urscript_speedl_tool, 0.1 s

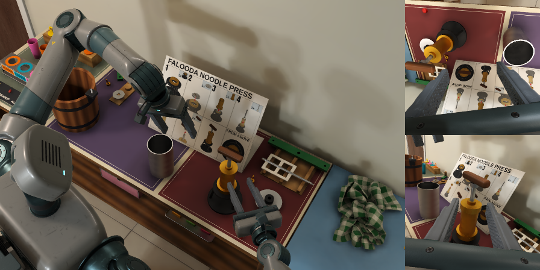R 140 1171 750, -28 17 95, 96 0 28, 50. L -47 1087 886, 30 95 11, -90 24 37, 88. Base. Camera 2198, 2 78 63, 100 -2 0

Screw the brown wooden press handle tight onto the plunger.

halt
